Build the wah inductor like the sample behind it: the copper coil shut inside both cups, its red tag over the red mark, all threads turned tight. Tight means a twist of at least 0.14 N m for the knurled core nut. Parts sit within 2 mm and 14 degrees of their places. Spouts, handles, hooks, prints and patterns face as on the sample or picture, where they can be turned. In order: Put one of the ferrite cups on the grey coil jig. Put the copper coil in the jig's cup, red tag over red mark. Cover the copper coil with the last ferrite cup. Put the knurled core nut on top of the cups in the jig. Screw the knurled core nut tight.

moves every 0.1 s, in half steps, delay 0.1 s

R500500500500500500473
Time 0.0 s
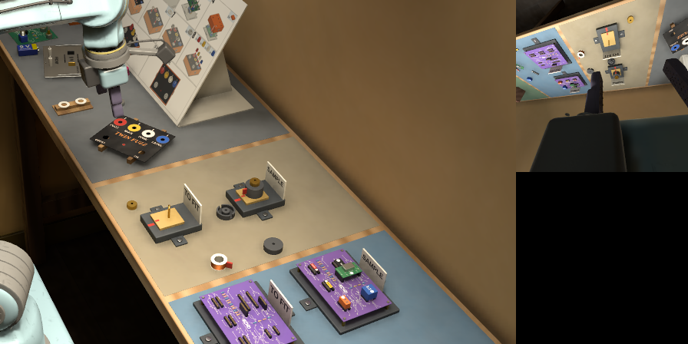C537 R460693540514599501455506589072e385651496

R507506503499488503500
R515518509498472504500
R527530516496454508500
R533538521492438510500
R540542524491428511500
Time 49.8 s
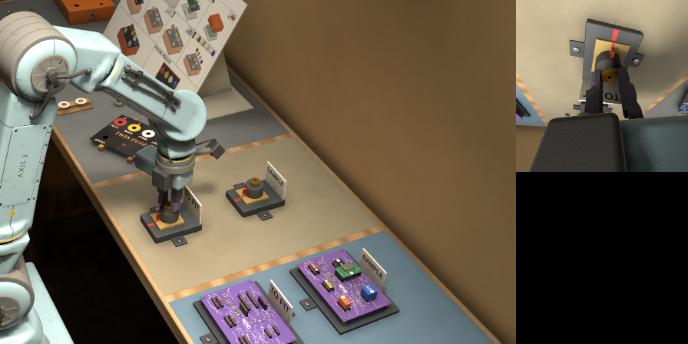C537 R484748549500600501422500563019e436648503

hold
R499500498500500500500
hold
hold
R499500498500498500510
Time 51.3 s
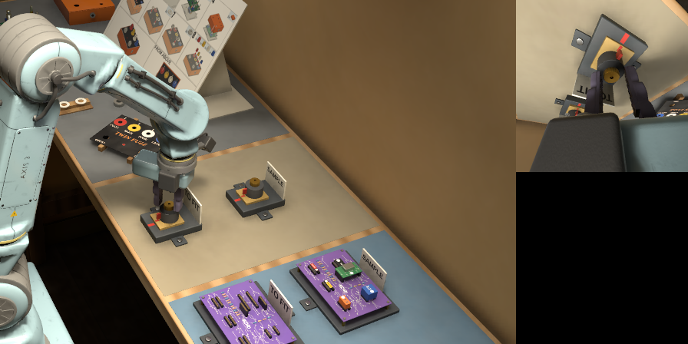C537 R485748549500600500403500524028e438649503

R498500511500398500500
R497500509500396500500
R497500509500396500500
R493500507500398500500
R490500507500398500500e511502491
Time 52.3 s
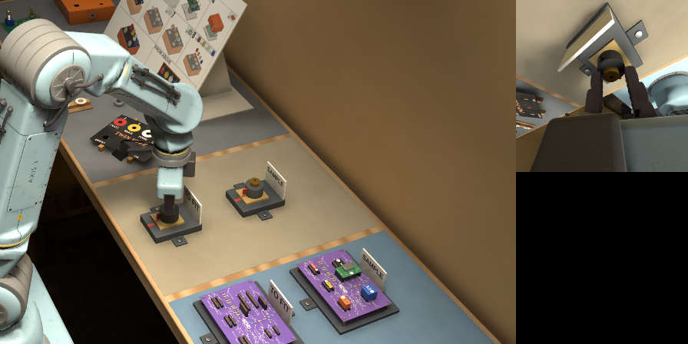C537 R481748553500600500515500401028e441649500

R491500494500396500500
R493500493500398500500
R494500492500402500500
R496500491500402500500e503500483
R498498489500400500500
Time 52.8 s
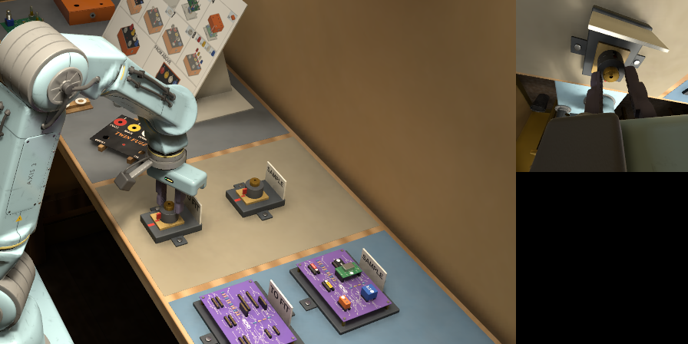C537 R479748551500600500589500455028e441649498

R501500490501398502500
R501500490501398502500
R504500488500394500500
R505500489500394500500e521504474
R507500493501392502500
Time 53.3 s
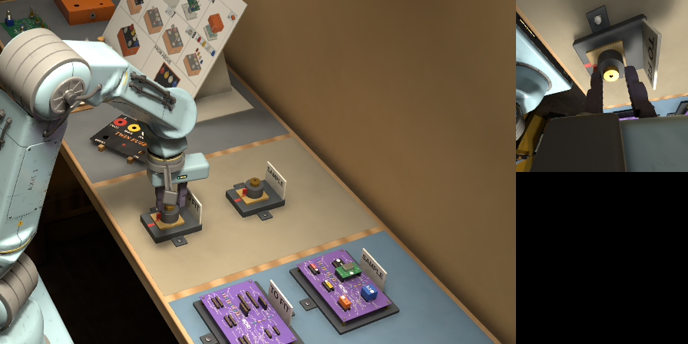C537 R479748548500600500588500548028e443649493

R510500493501394502500
R508500497502416499500
R507500503500442500472
R505500504500470500500
hold
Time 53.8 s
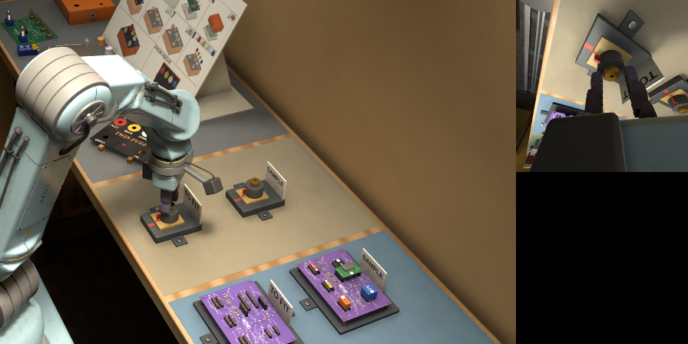C537 R481748547500600500523500597026e451652486

hold
hold
hold
R499500498500502500500
R497500499500522500500
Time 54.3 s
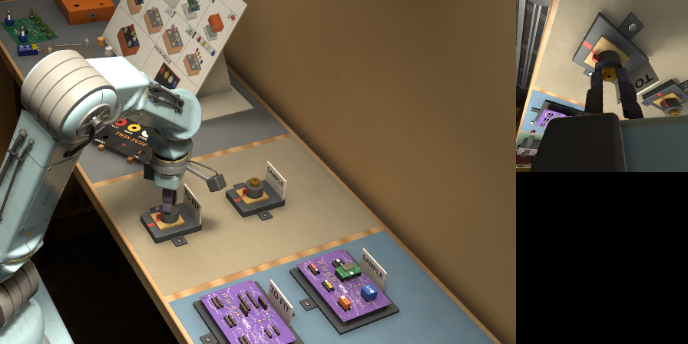C537 R482748548500600500519500598019e452652486

R496500501500548500500
R494500502500576500500
R492500503500598500500
R493500504500604500500
R494500506497606499500
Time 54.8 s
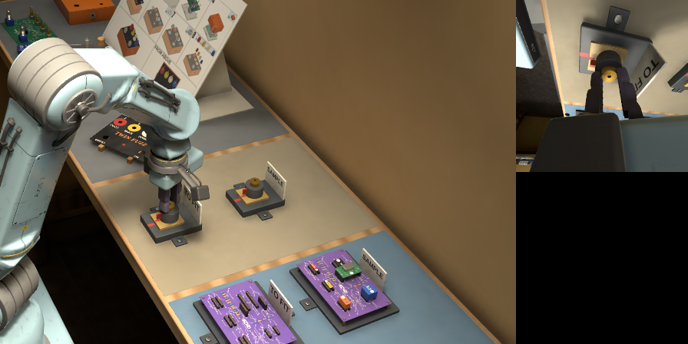C537 R480748548500600501574499568019e444650492

R496500508497604499500
R498500508500602500500
R500500507500602500500
R503500508500600500500
R503500508500600500500
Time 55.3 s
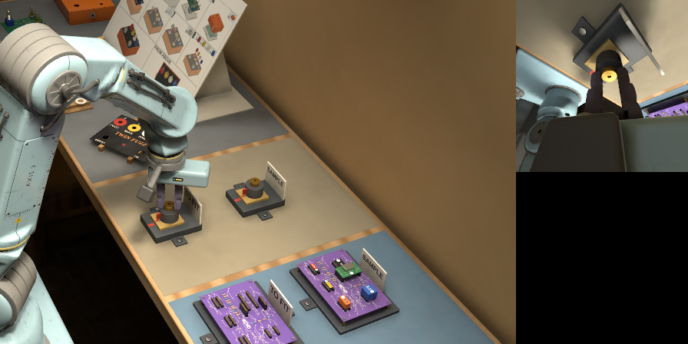C537 R480748550500600500599500486019e441649497

R504500507500598500500e504502507
R506500506498598501500
R508500504498604501500
R509500503499604498500
R510500501499604498500
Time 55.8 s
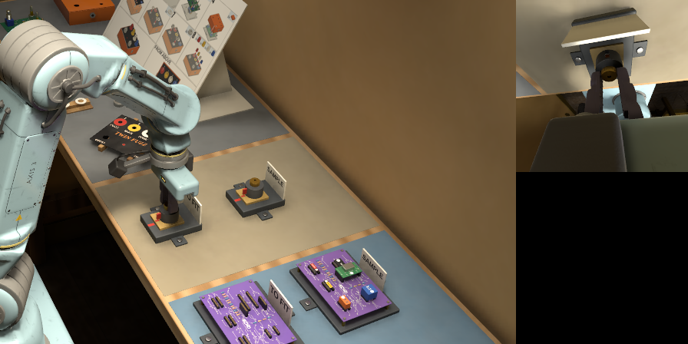C537 R481748552500600500545501411019e441649499

R509500499500604500500
R511500498498606501500
R509500496498602501500
R508500494497604499500
R507500493497604499500
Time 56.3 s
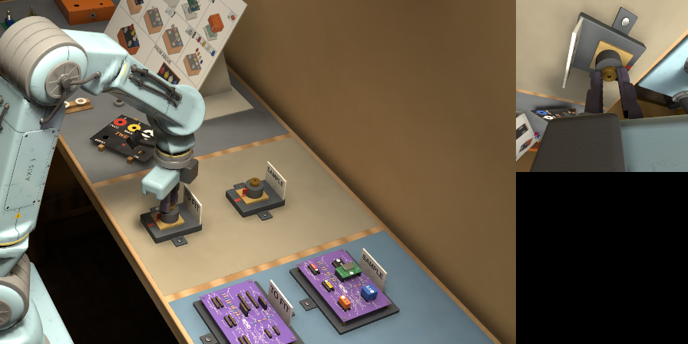C537 R483748552500600501451501413019e440649502

R506500491500602500500
R505500489500604500500
R502500489500604500500
R499500488498606501500
R498500489498602501500
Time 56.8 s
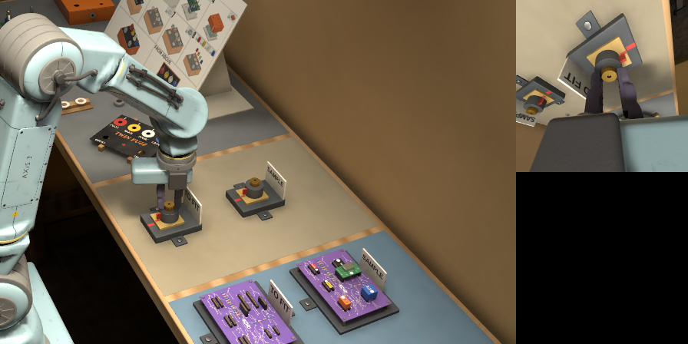C537 R484748550500600501400500494019e438649503

R498500489497600499500
R496500491499586498500
R496500493500564500500
R497500495500538500500e501500494
R498500497498516501500
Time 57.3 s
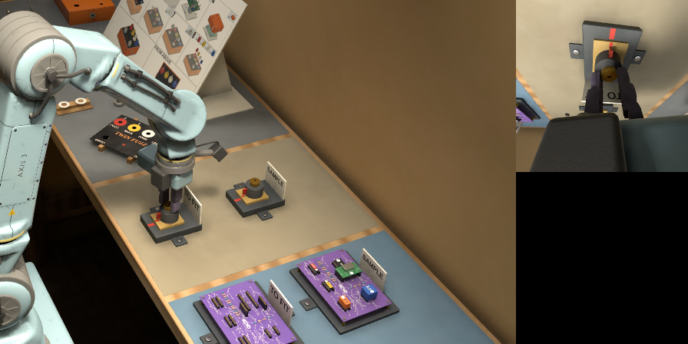C537 R484748549500600501428500570019e436648504

hold
hold
R499500498500498500510
R499500498500498500509
R499500498
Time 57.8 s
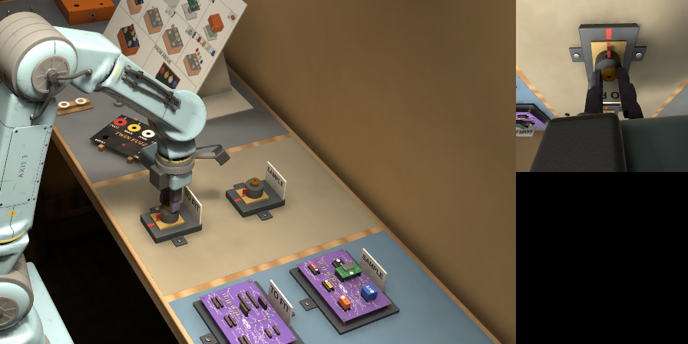C537 R484748548500600501434500575020e436648503

hold
R500500500500498500500
R503500501500476500500
R507500500500450500500
R507500503500426500500
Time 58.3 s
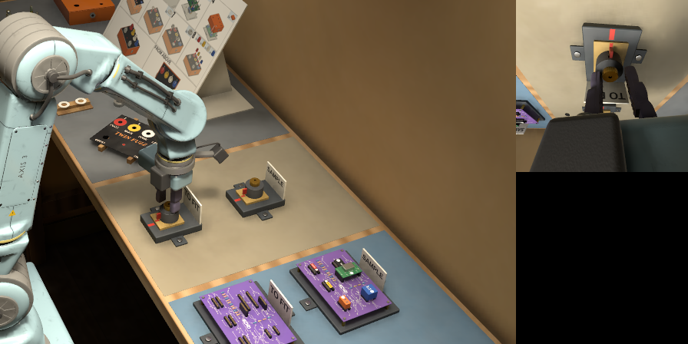C537 R484748548500600501424500565028e437648503

R504500507500408500500
R504500509500398500500
R502500511500394500500
R499500513500396500500
R496500512500394500500
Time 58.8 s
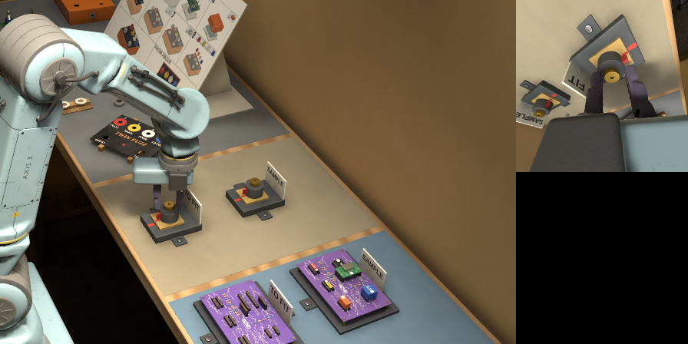C537 R485748551500600500404500471028e439649503

R496500508500394500500
R493500507500394500500e511502491
R490500507500394500500
R491500504500392500500
R488500503500394500500
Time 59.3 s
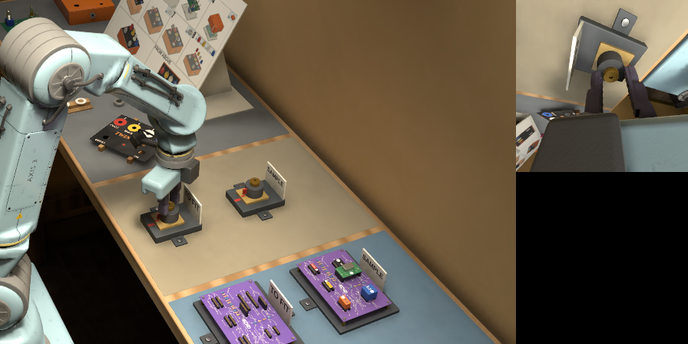C537 R483748553500600500464501407028e441649501

R489500502500396500500
R490500499500398500500
R491500497500398500500
R491500494500396500500
R492500491500398500500
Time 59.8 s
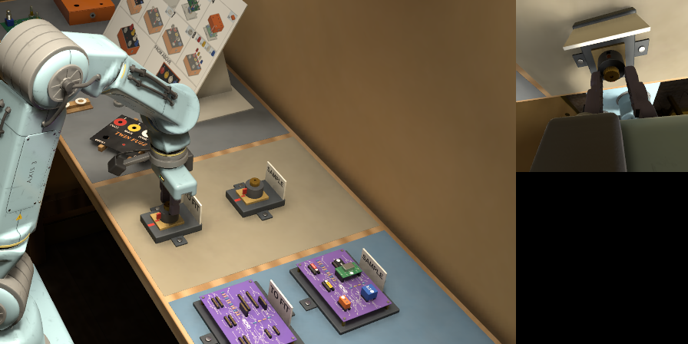C537 R480748552500600500558500418028e441649500

R493500490500398500500e503500483
R496500491500396500500
R498500489500396500500
R498500489500396500500
R501500490500400500500
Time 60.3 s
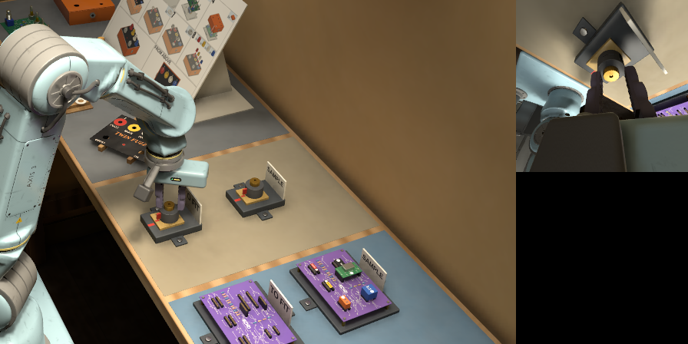C537 R479748550501600500600499502028e441649496

R505500489501400502500
R506500491501396502500e522506476
R508500490500392500500e531508470
R510500493500388500500
R509500496500398500500
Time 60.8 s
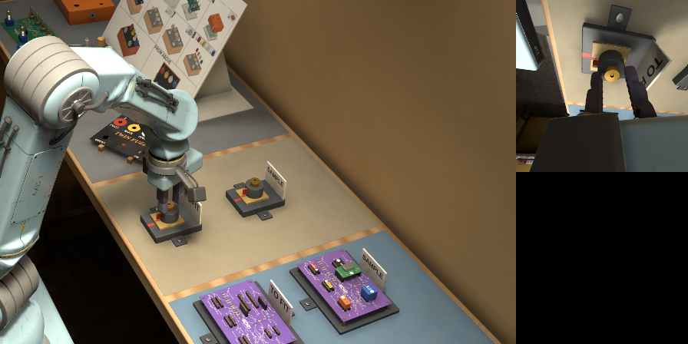C537 R480748547500600500552500585028e446650490

R508500502500426500500
R505500504500456500472
R502500503501480502500
hold
R500500500500500500500
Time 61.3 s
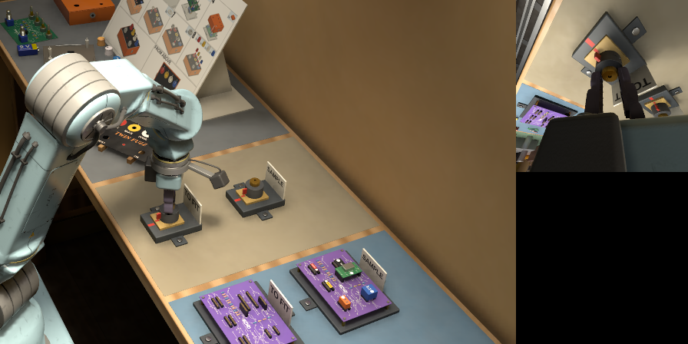C537 R482748548500600500505500600020e453653485

hold
hold
R499500498500508500500
R497500499500532500500
R494500499500558500500
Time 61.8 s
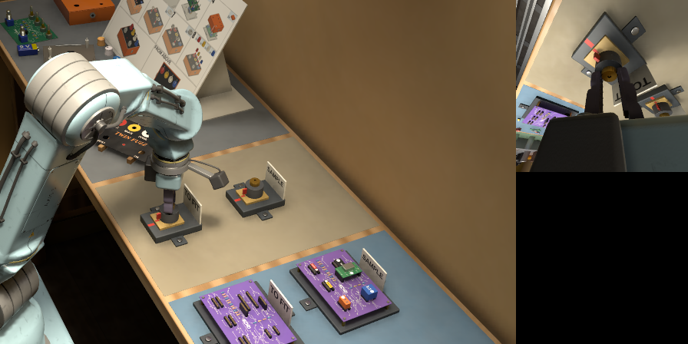C537 R482748548500600500511500599019e453653485

R494500502500584500500
R492500503499604498500
R493500504497608499500
R494500506498606501500
R496500508500608500500
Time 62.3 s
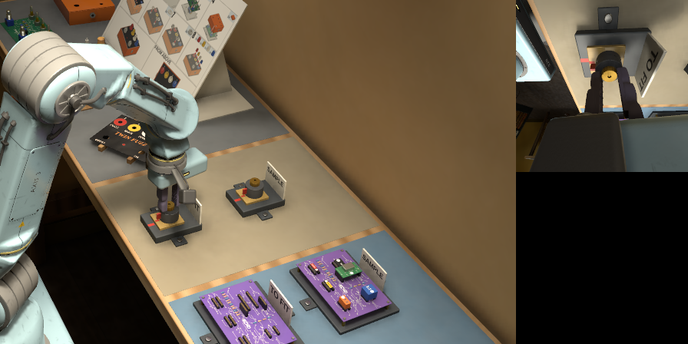C537 R480748549500600501583500556019e444650492

R498500508497604499500
R500500507497602499500
R502500506500598500500
R504500507500598500500
R504500507500602500500
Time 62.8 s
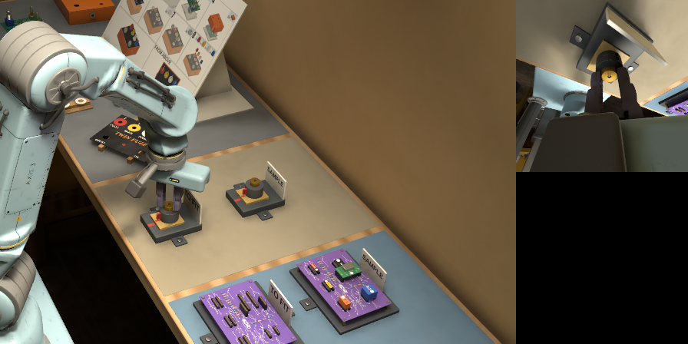C537 R480748551500600500593500463019e441649498

R506500506500600500500e503502505
R508500504500598500500
R508500502497600499500
R510500501497602499500
R509500499500606500500
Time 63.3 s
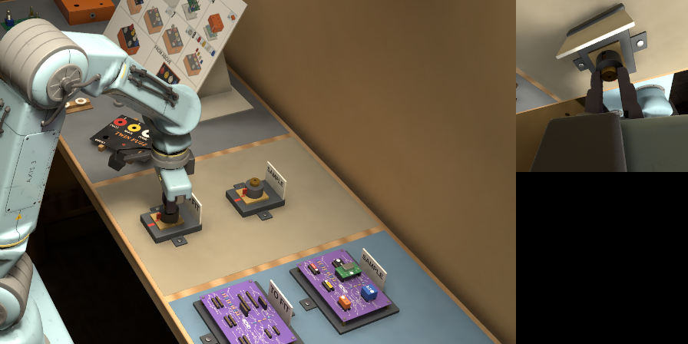C537 R481748552500600500524500403019e441649500

R511500498499606498500
R509500496497602499500
R508500494498604501500
R507500493500604500500
R506500491499604498500
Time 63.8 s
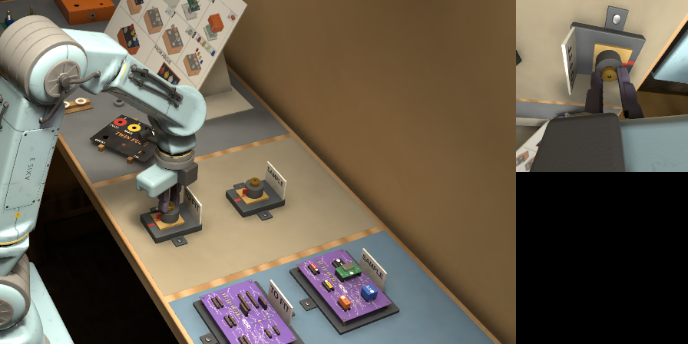C537 R483748552500600501432500427019e440649502

R505500489497604499500
R502500489500604500500
R501500490500604500500
R499500488500606500500
R498500489498602501500
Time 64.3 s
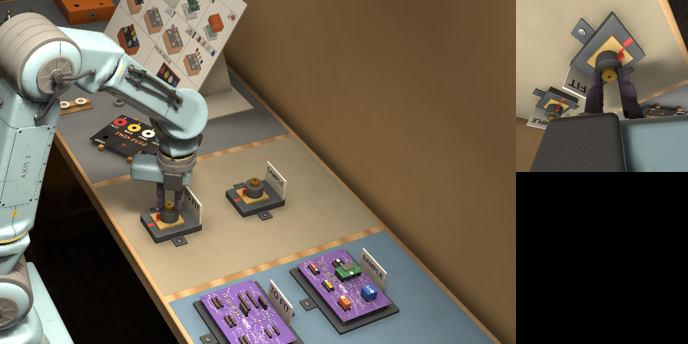C537 R484748550500600500401500517019e438649503

R498500494500580500500
R498500497500552500500
R499500498499528498500
hold
hold
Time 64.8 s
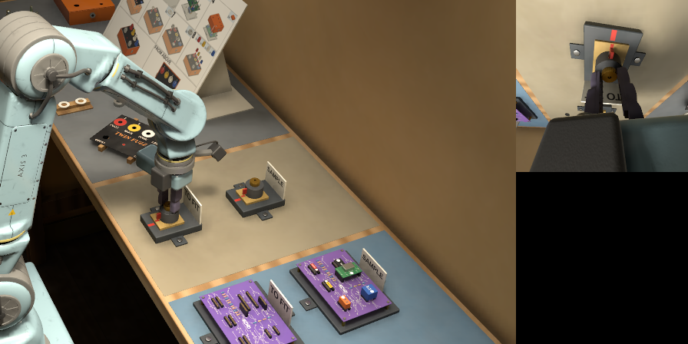C537 R484748548500600500424500565019e436648504

R502500499500502500510
hold
R500500500
hold
hold
hold
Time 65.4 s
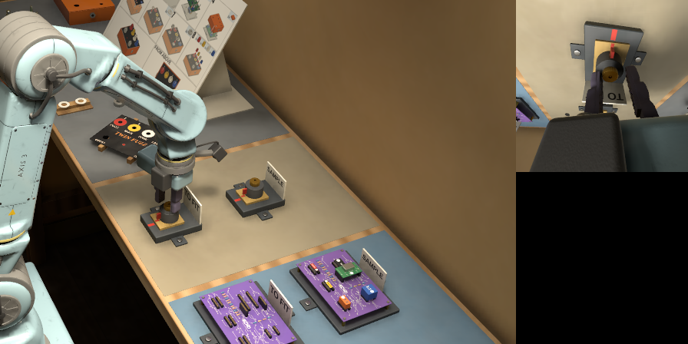C537 R484748548500600500424500565029e436648504

R502498499
R504494495
R504482495
R502464499502498499500
R496442498504492492500
R491426494510484482500
